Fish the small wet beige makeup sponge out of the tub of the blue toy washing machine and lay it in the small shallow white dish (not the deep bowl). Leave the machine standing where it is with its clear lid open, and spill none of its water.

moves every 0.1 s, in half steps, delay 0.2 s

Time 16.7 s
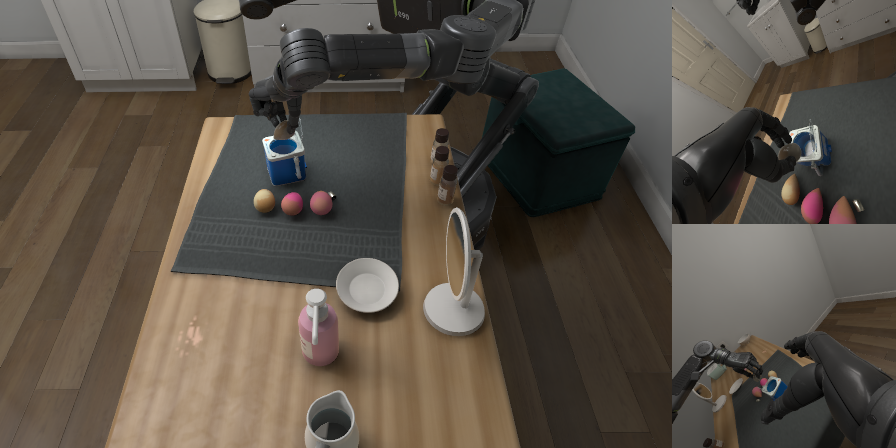C547 R460611530544536418412500453096t515488623i521606624m504606625r487607622l472604602e441659622 L475650452497600499566502425020t516471624i523436625m506436625r490459562l479460556e563616460

L546502427474472512500
L546504427475474511500
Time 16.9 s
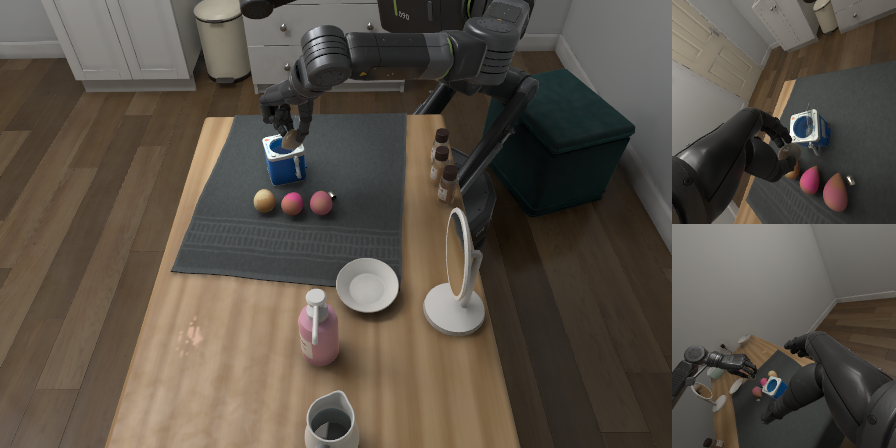C547 R460611530544536418412500453096t515488623i521606624m504606625r487607622l472604602e442659622 L480650445493599490573498431020t516471624i523436625m506436625r490459562l479460556e571615456

L546504427475474511500e567498486
L546506427474474512500e566498489
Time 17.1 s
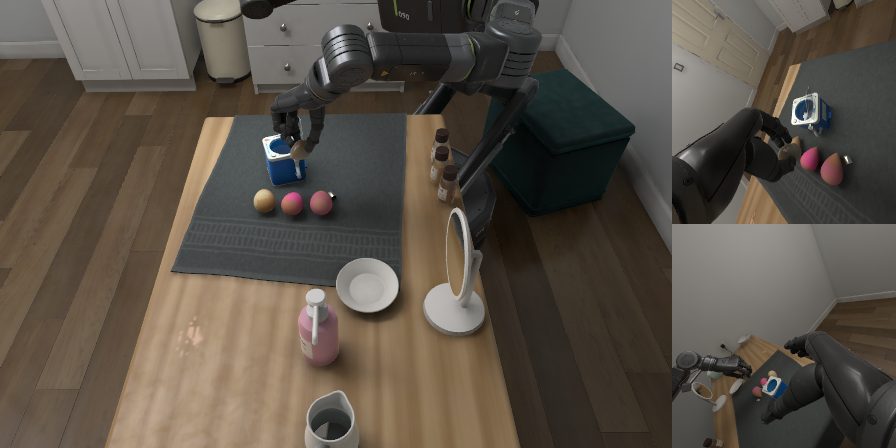C547 R460611530544536418412500453096t515488623i521606624m504606625r487607622l472604602e442659622 L484650437491598481579495439020t516471624i523436625m506436625r490459562l479460556e578615454

L544510428474474512500e561500492
L544514428474472512500
